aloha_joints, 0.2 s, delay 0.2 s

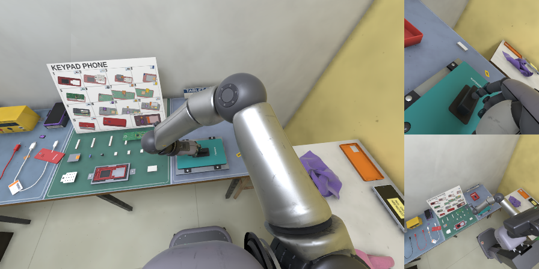R joints 113 -8 45 95 102 82 2, 438 10 872, 21 -2 -98, 3 -100 3, 56, tips 13 -8 103, 13 84 104, 5 37 62, -8 34 55. Torso joints 779. Base. Camera 120 -5 1441, 57 -6 -82, -11 -99 0
[1.967, -0.143, 0.792, 1.653, 1.778, 1.430, 0.028, 0.69, 0.013, -0.008, 0.103, 0.013, 0.084, 0.104, 0.005, 0.037, 0.062, -0.008, 0.034, 0.055, 0.779, 0.000, 0.000, 0.000]

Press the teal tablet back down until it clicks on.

[2.179, -0.003, 0.802, 1.873, 1.734, 1.459, -0.017, 0.76, 0.013, -0.011, 0.104, 0.012, 0.089, 0.104, 0.005, 0.037, 0.062, -0.008, 0.034, 0.055, 0.779, 0.000, 0.000, 0.000]
